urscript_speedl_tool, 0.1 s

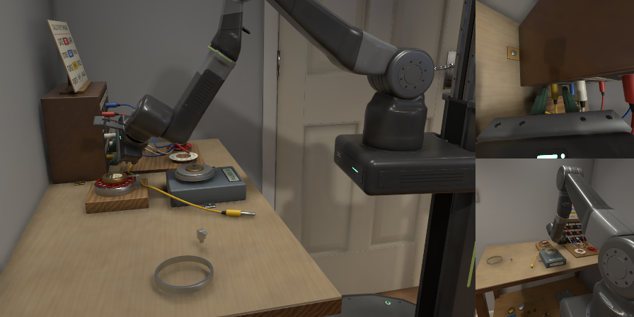R -325 310 1032, -58 58 57, -15 -76 63, 30. Base. Camera 363, 0 30 95, 100 1 0

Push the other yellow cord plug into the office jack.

speedl(in_tool([0.009, 0.015, -0.147, 0.07, 0.06, -0.03]), a=5)
rq_move(186)
set_base([0.000, 0.000, 0.00])
